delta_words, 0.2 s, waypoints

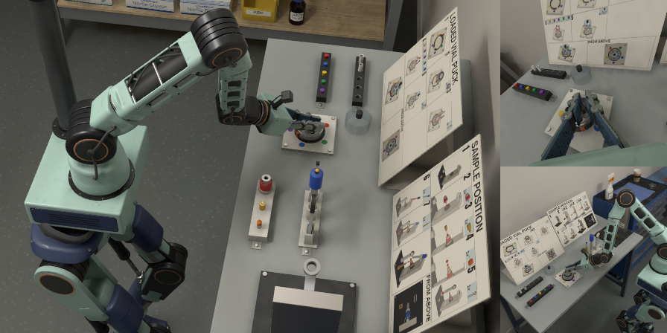R 192 1470 1366, 77 54 33, 39 0 -92, 11. Base. Camera 1536, 1 77 64, 100 -2 0

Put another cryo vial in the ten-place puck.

R down 2 close 11 B500500500
